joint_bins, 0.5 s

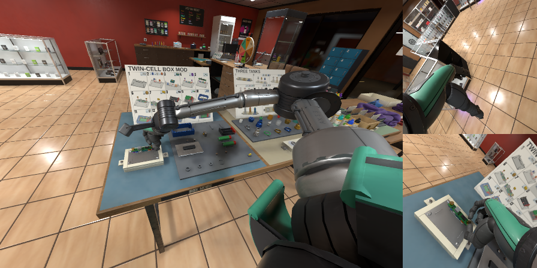R joints 121 58 -120 118 56 -59 75, 534 -194 36, 5 1 -100, 100 -4 5, 3, tips 16 34 105, 22 60 108, 6 44 72, -10 40 65, -21 40 59. L joints 109 68 -61 106 69 -112 58, 477 360 298, 0 0 -100, -85 -53 0, 96, tips 15 12 123, 21 -106 124, 4 -106 125, -13 -107 122, -28 -104 102. Torso joints 233. Base. Head -40 30. Camera 130 -58 400, 59 -56 -59, -64 -76 9

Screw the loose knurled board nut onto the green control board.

128 128 128 128 128 128 128 0 130 135 127 127 120 127 128 128 128 128 128 128 128 128 128 128 128 128 128 128 128 128 255 128 128 128 128 128 128 128 128 128 128 128 128 128 128 128 128 128 128 128 128 128
